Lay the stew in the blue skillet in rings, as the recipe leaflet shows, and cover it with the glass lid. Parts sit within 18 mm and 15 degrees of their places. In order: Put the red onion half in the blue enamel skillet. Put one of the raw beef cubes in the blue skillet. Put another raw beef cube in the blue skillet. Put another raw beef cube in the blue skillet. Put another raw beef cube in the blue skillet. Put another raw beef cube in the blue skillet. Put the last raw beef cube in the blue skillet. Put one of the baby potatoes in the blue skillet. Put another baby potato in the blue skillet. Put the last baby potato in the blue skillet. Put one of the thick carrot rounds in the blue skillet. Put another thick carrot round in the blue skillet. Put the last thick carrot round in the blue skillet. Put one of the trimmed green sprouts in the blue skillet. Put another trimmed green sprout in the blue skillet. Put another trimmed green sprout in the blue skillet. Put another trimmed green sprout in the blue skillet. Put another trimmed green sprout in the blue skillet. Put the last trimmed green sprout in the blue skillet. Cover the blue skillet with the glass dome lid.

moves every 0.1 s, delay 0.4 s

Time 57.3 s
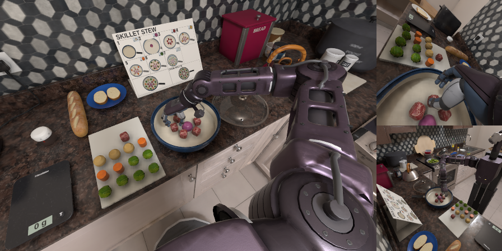C552 R484609339500600500400500505032t513517605i520562606m505561605r492534554l482534549e572552322

R444503495501485501500
R445503495501486500500
R448503495500487500500e445508498
R459505495500489501500
R475509496501493501500
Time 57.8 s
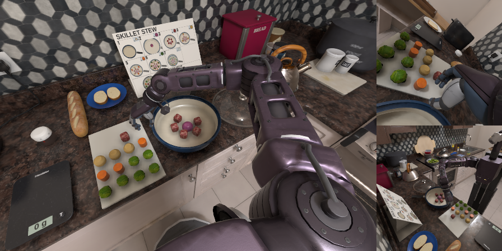C552 R456611337500600499402500479032t513517605i520562606m505561605r492534555l482533550e544554331

R489509498501496500500
hold
hold
hold
hold
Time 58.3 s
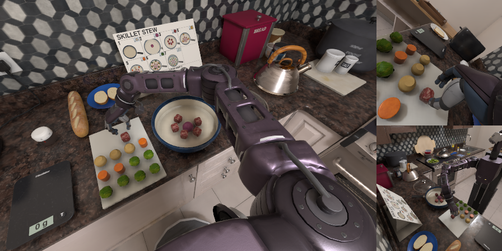C552 R436615335500600500408500461032t513517605i520562606m505561605r492534555l482533550e520559331

R499511499t500496500i500504500m500504500
R499521499
R499525498
R499520499
R500512498m500501500
hold
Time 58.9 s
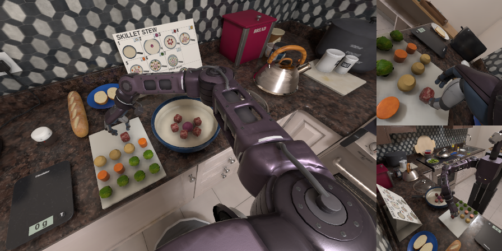C552 R435616336500600500408500460034t513516605i520563606m505562605r492534555l482533550e518561330

hold
hold
Rt500506500i500494500m500495500
hold
Ri500493500m500495500
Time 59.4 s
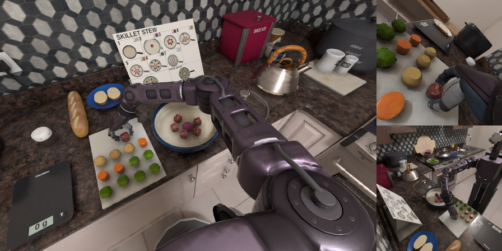C552 R435625335500600500408500460040t512513605i520566606m505566605r492534555l482533550e517566329

Rt500505500i500493500m500495500
Rt500505500i500493500m500495500
Rt500500499i500498499m500497500
Rt501506498i499496498m500499499
Rt501511497i499494498m500497498r500500498l500500498
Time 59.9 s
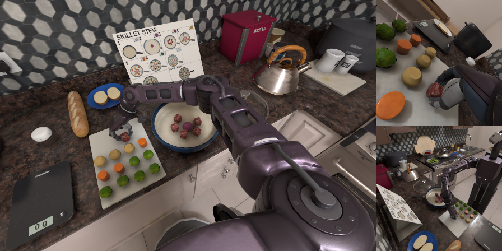C552 R435625335500600500408500460029t513518605i520559606m505560605r492534555l482533550e517566329

R500498499t501512498
R499489499t501510498r500500497l501500498
R500477499l501500498e503485504
R506463501500503500500r500500498e513476506
R514456505500507500500r500500498l500500498e523470507
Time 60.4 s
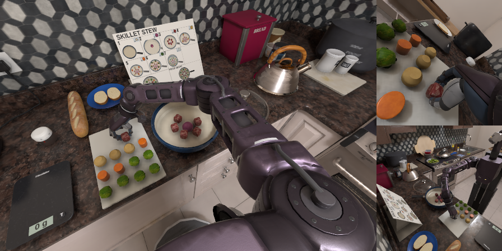C552 R435625335500600500408500460026t512519604i520556605m505558605r492534554l482533549e517566329

R529466513500510500500
R542483519500511500500r500500498l500500498
R550495523500511500500
R550498524500511500500r500500498l500501499
R551500523500512500500e546496495
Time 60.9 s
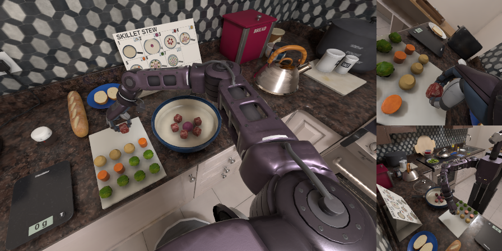C552 R439610337500600500406500466026t512519604i520557606m505558605r492534551l483533546e522557331

R551500523500512500500
R550499523500511500500r499501499l500501499
R551499524500511499500
R550500524500512499500
R550501523500512499500e532498487
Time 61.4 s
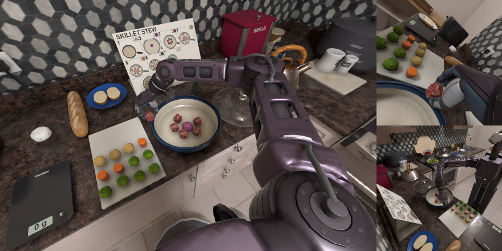C552 R464607349499600500401500486026t512519604i520557606m505558605r492533549l482534544e545554331

R548504522500512500500r500501499e530499486
R543509520500511500500e522502489
R527516513500508500500
R511518505500505499500
R502513500500503499500
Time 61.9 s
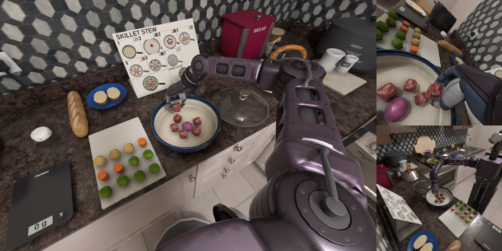C552 R490608362500600500400500507026t512519604i520557606m505558605r491534548l482535543e564554325

hold
hold
hold
R499507499
R498516499
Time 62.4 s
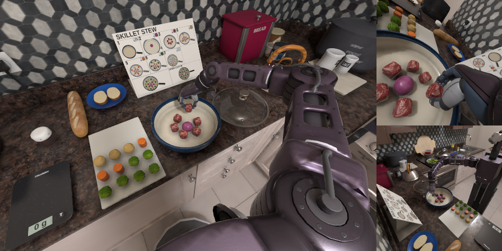C552 R500614367500600500402500518026t512519604i520557606m505558605r492535547l482535543e571555322

R498523498
R499524498
R499519499
R499513499
R499506499
hold
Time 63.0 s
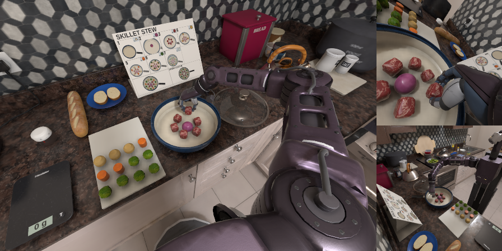C552 R500620367500600499402500518026t512519604i520557606m505558605r492535547l482535543e570558322

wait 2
Rt501505499i500497499m500498499
Rt499500500i500499500m500499500
Rt500498500i500502500m500502500
Rt500498500i500503500m500503500
hold
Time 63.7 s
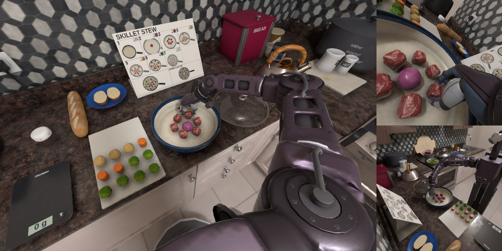C552 R500626367500600500402500518026t512519604i520557606m505558605r492535547l482535543e568561323

Rm500501500
R499494498t500501500i500503500r500499503l500500502
R499483498l500499503
R497469497i499501500r500499506l500499505
R491456493l500499504e504480500
R480460485l501499503
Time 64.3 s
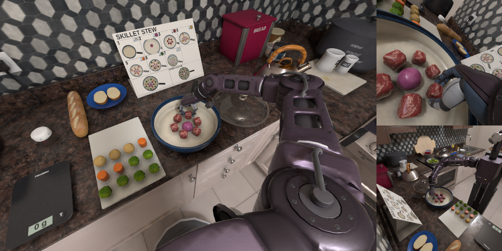C552 R500626367500600500402500518031t512517604i521560606m505561605r492535547l482535543e568561323

R466477475r500500502l501499502
R456493467
R452499465l500500501e478497511
R452501465r500500501e474494512
R452502465
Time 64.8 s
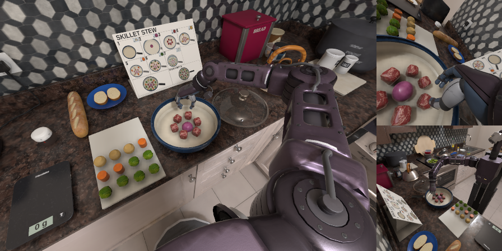C552 R496612365500600500402500518031t512517604i520562606m505561605r492534554l482533549e570554322

R452501464
R452502464
R452501464
R452501464
R452501465
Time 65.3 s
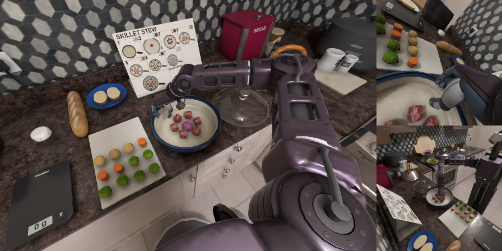C552 R473610348500600500402500518031t512517604i520561606m505561605r492534555l482533550e558551328

R453501465e453503502
R453502465e452502499
R452501464
R453502465
R456502467
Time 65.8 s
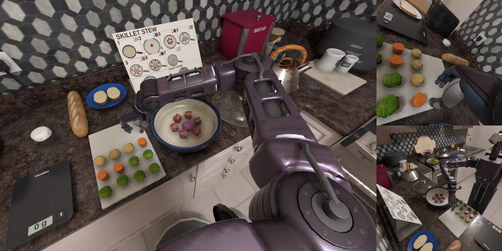C552 R449611330500600500402500518031t512517604i520561606m505561605r492534556l482533550e537553332

R465504473
R478509482
R490509492
R497505497
hold
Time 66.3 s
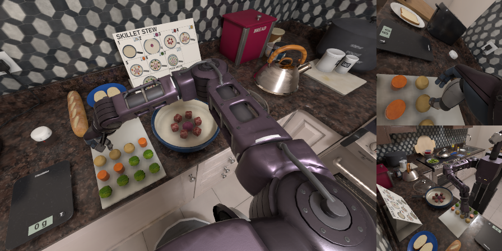C552 R425612313501600500402501518031t512517604i520561606m505561605r492534556l482533550e512556329

hold
R501511499t500494501i500506500m500506501
R501523499t500492500i500508499m500508500e499512498
R501527499i500507500m500507500e498514497
R500521499
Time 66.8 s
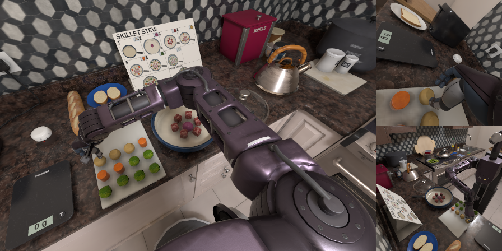C552 R419615309500600500402500518031t512517604i520561606m505561605r492534556l482533550e505559326

R500512499
hold
hold
hold
Rt500506500i500496500m500495500
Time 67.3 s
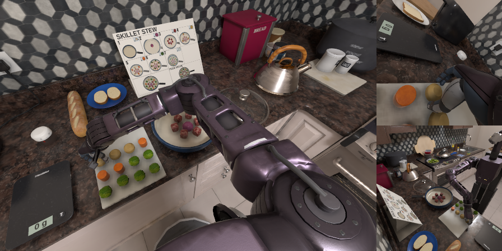C552 R419624309500600500402500518047t512510604i520570605m505569605r492534556l482533550e505564326

hold
Ri500495500m500495500
Rt500504500i500495500m500495500
Rt500504500i500494500m500495500
Rt500499500i500494500m500501500
Rt501504499i500498499m500499499
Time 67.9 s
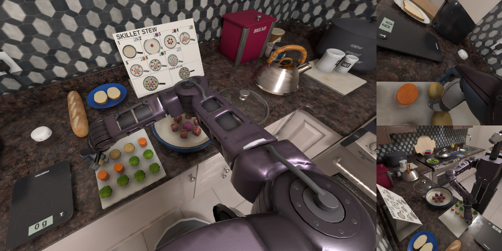C552 R420625309500600500402500518039t512514604i520566606m505565605r492534556l482533550e505565325

Rt501510499i500498499m500497499r500500498l500500498
R500494499t501508499i500499499l501500498
R500484499t500505500m500498500r500500497l501500498
R502471501t500505499i499496499l501500498
R507459505m500497499r500500498l500500498
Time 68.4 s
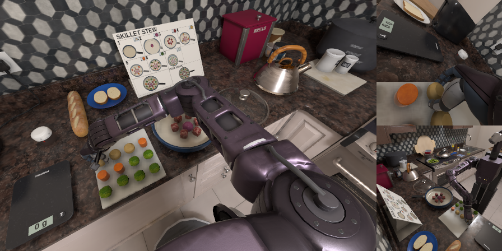C552 R420625309500600500402500518036t512514604i520563605m505563605r492534556l482533550e505565325

R517460513t501507499m500496499r500500498l500500498
R530474523i500496500r500500498e535478512
R540489531t501509499r500501498l500501498
R544497535i500495500r500501498
R544500535m500496499
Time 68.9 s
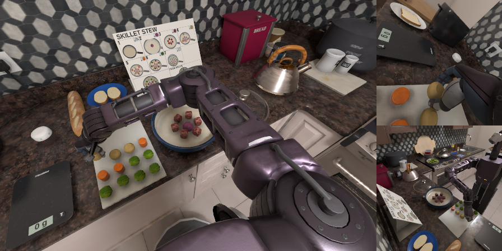C552 R421612310500600500402500518035t512515604i520563605m505563605r492533552l482533547e507558327

R543500534r500501498l500501499
R542499533i499495499l500501499e543494500
R543499535l500501499
R542499535
R543499535r499501499
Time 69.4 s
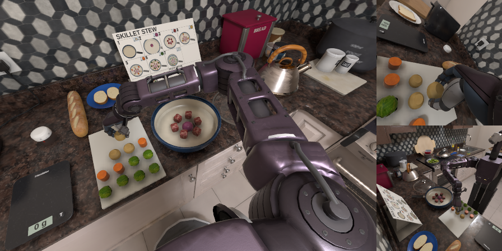C552 R442608327500600500402500518034t513516604i520563606m505563605r492534549l482534544e528552332

R543500534
R543500535e532500491
R543500534e528499491
R543499535
R543500534
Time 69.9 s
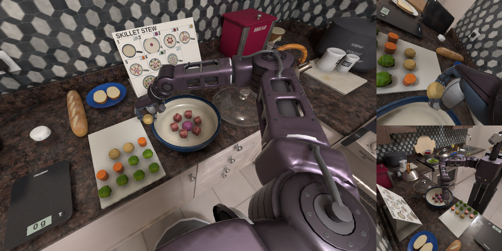C552 R464607345500600500402500518034t513516604i520563605m505562605r491536547l482535543e549550330

R543499535
R542501534
R540503533
R532508526
R519513515
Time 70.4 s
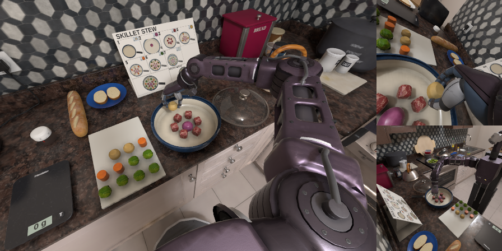C552 R486608364500600499402500518034t513516604i520563605m505562605r491536547l482535543e563552326

R508512506
R502506501
hold
hold
hold
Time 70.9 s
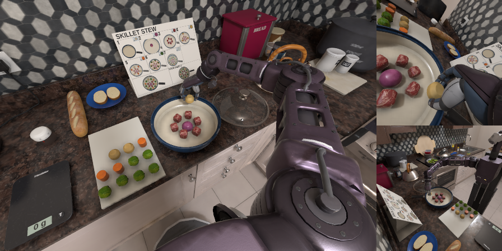C552 R502612377500600499402500518034t513516604i520563605m505562605r491536547l482535543e566556324

R499509499e498501500
R498518499t500509498l500500499e495505502
R498527498e494510502
R498529498
R499523498
R500515498
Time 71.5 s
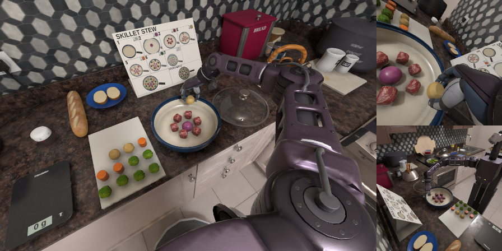C552 R502614377500600500402500518034t513516604i520563605m505562605r491536547l482535543e565557324

R499507499
hold
hold
hold
Rt500505500i500498500m500498500
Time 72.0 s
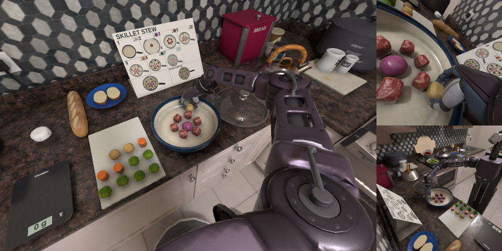C552 R502626377500600499402500518034t512516604i520563605m505562605r491536547l481535542e563562325

Rt500501500i500500501m500499500
Rt500498500i500502500m500502500
Rt500498500i500502500m500503500
Rm500502500
Ri500502500
R500494498m500501500r500500501l500500501
R500484498r500498505l501498504
R498470497r500499504l500499503
R495457495500501500500r501498504l501499505
R487459487500503500500r501498503
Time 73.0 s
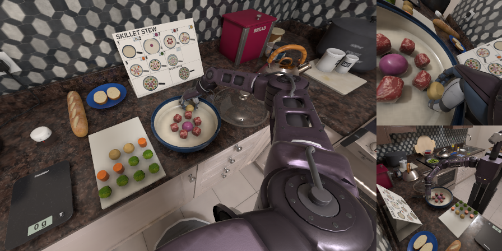C552 R502627377500600500402500518040t512513604i520565606m505565605r491536547l481535542e562563325

R474473475500504500500r500499503l501499503e504483500
R464489465500504500500e500487501
R458497461500505500500l500500501
R458501461500505500500r500501501
R459502462500505501500
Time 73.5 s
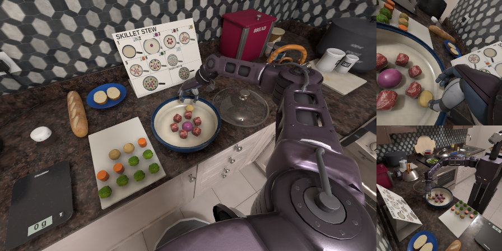C552 R499612375500600500402500520041t512513604i520566606m505566605r492533553l482533548e566556324

R459502461499505501500
R459501461499505500500
R459501461500505500500
R459502462500505500500e467502509
R459502462500505500500e465504508
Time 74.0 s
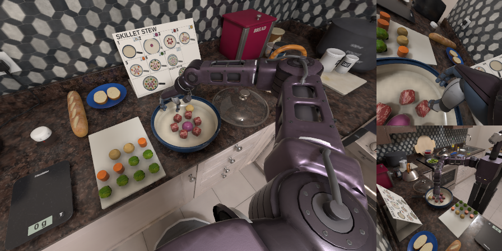C552 R480610357500600501404500527041t512513604i520566606m505566605r492534555l482533550e562552326

R459501461500505500500e461504507
R460502462500505501500
R462503464500505501500
R471505472500504500500
R482509482500503500500
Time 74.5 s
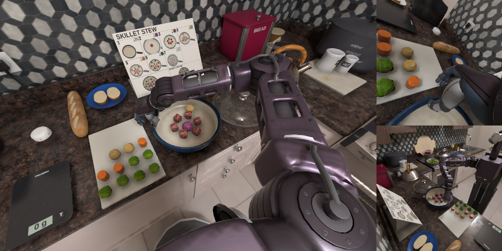C552 R459611338501600500406500535041t512513604i520566606m505566605r492534555l482533550e546553331

R492508491
R497505496
hold
hold
hold
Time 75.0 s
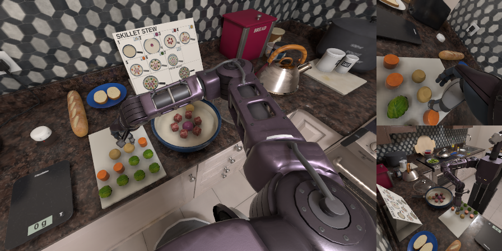C552 R443613323500600500409500542041t512513604i520566606m505566605r492534555l482533550e529557332

R500511499t500496500i500503499m500504500
R501522499
R501526499
R500521499i500501500e499510498
R500513499
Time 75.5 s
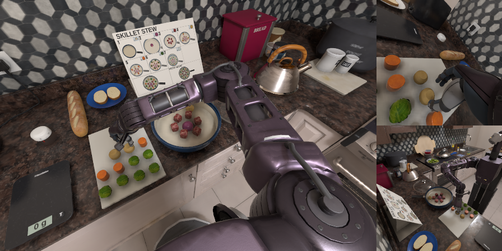C552 R442615322500600500410500543041t512513604i520567606m505566605r492534555l482533550e528558332

hold
hold
hold
Rt501506500i500495500m500495500
hold
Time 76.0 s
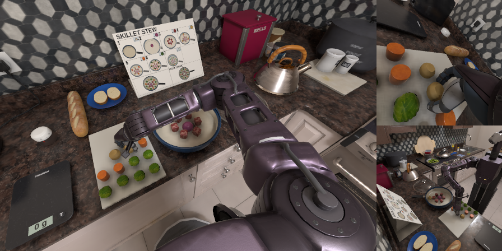C552 R443625322500600500410500543048t512509604i520570605m505570605r492534555l482533550e527564331

Ri500495500m500495500
Rt500504500i500495500m500495500
Rt500504500m500495500
Rt500499500i500501500m500495500
Rt500503500i499499500m500499500
Rt500509499i499497500m500498499r500500498l500500498
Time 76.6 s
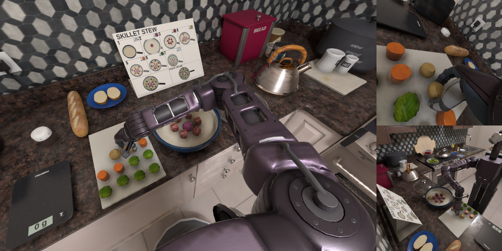C552 R443625322500600500410500543037t513514604i520564605m505564605r492534555l482533550e527564331

R499494499t500508499m500499499
R499484499t500505499i500498500r500500498l501500498
R502470501500503500500t500505499m500497499r500500498l501500498
R508458504500507500500i500497499r500500498
R519460512500510500500t501507499i500495499m500496499r500500498l500500498
